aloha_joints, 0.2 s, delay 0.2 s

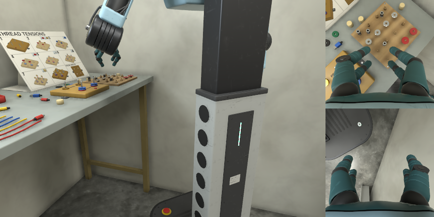R joints -11 5 -12 25 -54 -1 92, 134 -260 528, 22 -1 -98, 88 -42 20, 112, tips 19 -66 131, 19 66 131, -19 66 131, -19 -66 131. L joints -14 29 -1 126 19 -73 107, 453 284 959, 57 -2 -82, -2 -100 1, 40, tips 19 28 131, 19 -28 131, -19 -27 131, -19 28 131. Torso joints 830. Base. Camera -653 503 1076, 86 -40 -31, -42 -91 -1
[-0.249, 0.500, -0.022, 2.191, 0.338, -1.275, 1.864, 0.36, 0.019, 0.028, 0.131, 0.019, -0.028, 0.131, -0.019, -0.027, 0.131, -0.019, 0.028, 0.131, -0.199, 0.087, -0.206, 0.438, -0.941, -0.022, 1.599, 1.00, 0.019, -0.066, 0.131, 0.019, 0.066, 0.131, -0.019, 0.066, 0.131, -0.019, -0.066, 0.131, 0.830, 0.000, 0.000, 0.000]

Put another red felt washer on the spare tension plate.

[0.040, 0.402, -0.293, 1.896, 0.325, -1.118, 1.710, 0.36, 0.019, 0.028, 0.131, 0.019, -0.029, 0.131, -0.019, -0.027, 0.130, -0.019, 0.028, 0.131, -0.202, 0.091, -0.222, 0.446, -0.929, -0.027, 1.606, 1.00, 0.019, -0.066, 0.131, 0.019, 0.066, 0.131, -0.019, 0.066, 0.131, -0.019, -0.066, 0.131, 0.829, 0.000, 0.000, 0.000]
